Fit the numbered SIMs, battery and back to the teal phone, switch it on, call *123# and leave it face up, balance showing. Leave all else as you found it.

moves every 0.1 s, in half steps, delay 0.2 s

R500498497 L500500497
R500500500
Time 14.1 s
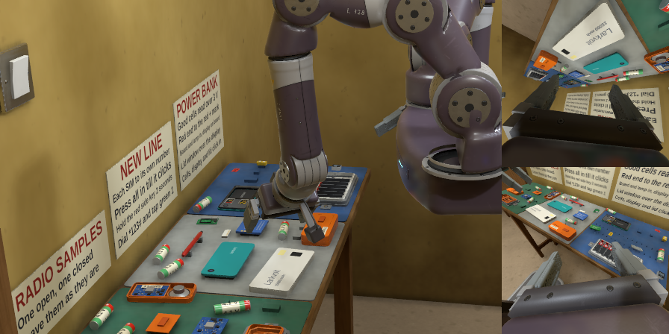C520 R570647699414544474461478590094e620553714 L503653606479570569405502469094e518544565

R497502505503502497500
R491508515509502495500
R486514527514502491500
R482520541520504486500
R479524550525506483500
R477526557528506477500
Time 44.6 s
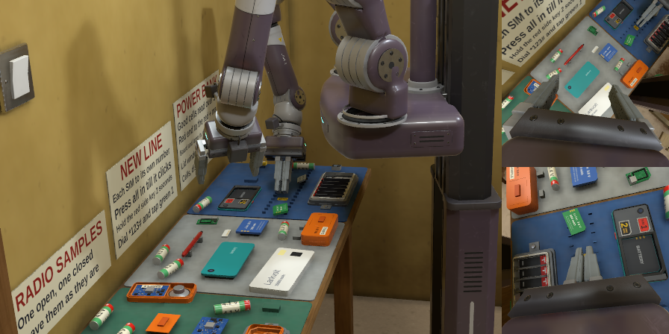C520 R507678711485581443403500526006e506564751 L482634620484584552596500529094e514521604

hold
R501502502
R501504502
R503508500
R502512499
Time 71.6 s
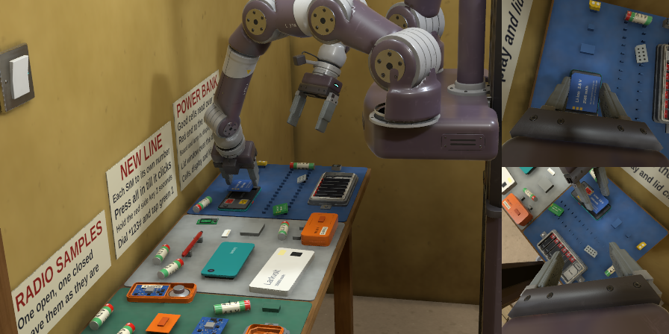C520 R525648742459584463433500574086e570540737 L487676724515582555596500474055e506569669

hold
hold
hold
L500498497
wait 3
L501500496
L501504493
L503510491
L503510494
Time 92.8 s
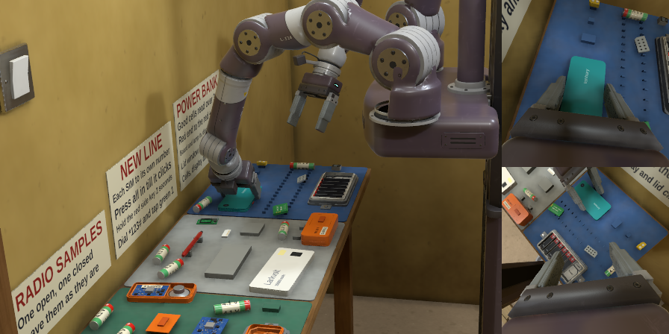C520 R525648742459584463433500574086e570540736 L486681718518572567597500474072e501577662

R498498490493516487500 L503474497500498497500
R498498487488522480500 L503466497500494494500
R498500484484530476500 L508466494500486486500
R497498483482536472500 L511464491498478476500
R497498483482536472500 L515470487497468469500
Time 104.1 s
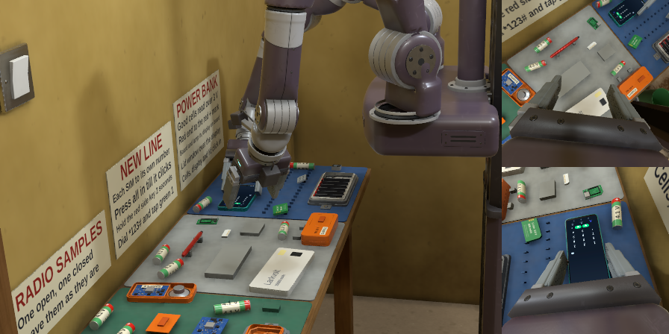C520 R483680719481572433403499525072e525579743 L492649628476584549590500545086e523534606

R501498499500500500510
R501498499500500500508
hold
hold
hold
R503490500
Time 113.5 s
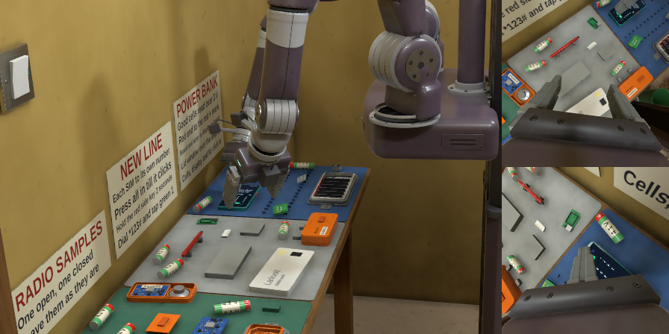C520 R476676702466582454440520578000e524566724 L492649628476584549590500545086e525534606

R522456532503490506500
R531450549506486508500
R538452561507482510540
R541454570506480511540
R542456571506478511540
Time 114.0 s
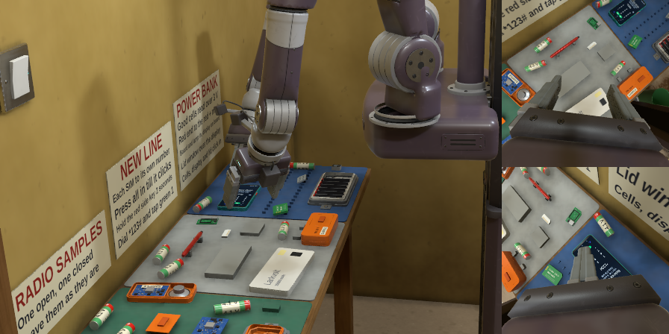C520 R481666710466582454433514573000e528558728 L492649628476584549590500545086e525534606

R541456567507480510540
R538460561507482510540
R531470546506486508519
R520480531504490504500
R510490515
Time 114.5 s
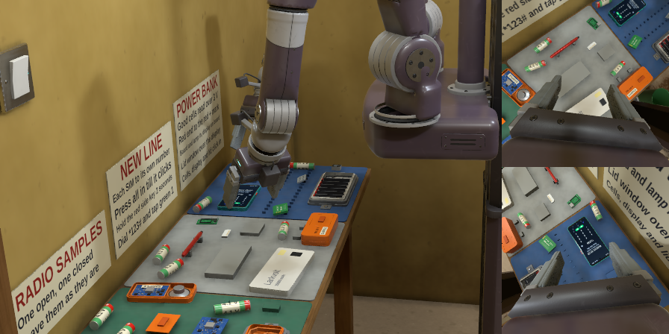C520 R491655727465581453421502562094e538548739 L492649628476584549590500545086e525534606

hold
hold
hold
hold
hold
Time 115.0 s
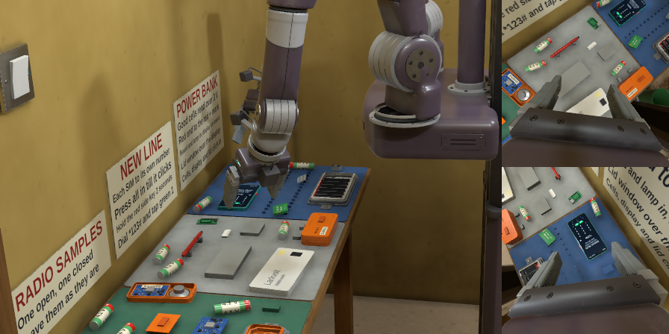C520 R492653730466582453419500559094e540545741 L492649628476584549590500545086e525534606

hold
hold
hold
hold
hold
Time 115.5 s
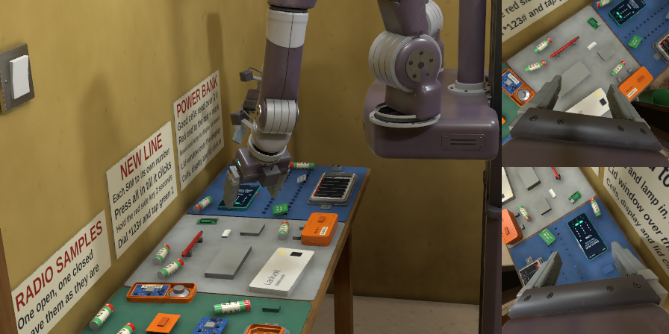C520 R492653730466582453419500559094e540545741 L492649628476584549590500545086e525534606

hold
hold
hold
hold
hold
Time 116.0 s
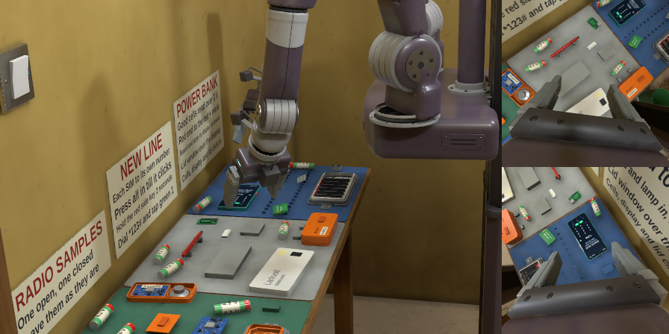C520 R492653730466582453419500559094e540545741 L492649628476584549590500545086e525534606

done
